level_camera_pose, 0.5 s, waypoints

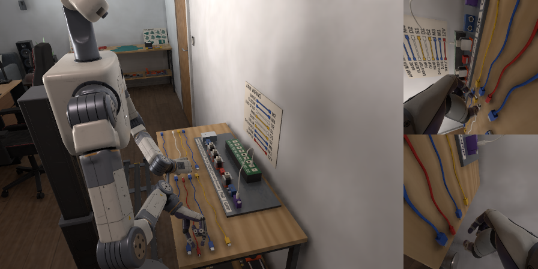R -43 792 646, 16 71 -69, 97 0 22, 8, tips 15 30 124, 15 63 125, 6 43 74, -10 40 66, -21 39 60. L -122 792 1067, -14 71 69, -98 0 -20, 9, tips 15 -30 124, 16 -64 125, 6 -43 74, -10 -40 66, -21 -39 60. Base. Camera 850, -2 48 88, 100 4 0
R489698411516571431597500522008t500500500i500500500m500500500r500500500l500500500 L469698517486571569402500480009t500500500i500500500m500500500r500500500l500500500 B500500500

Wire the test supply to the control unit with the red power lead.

R489707415516559421598500521008r500500499 L470706516486559580402500482000t501490497i501508498m500500497r500499497l501500497
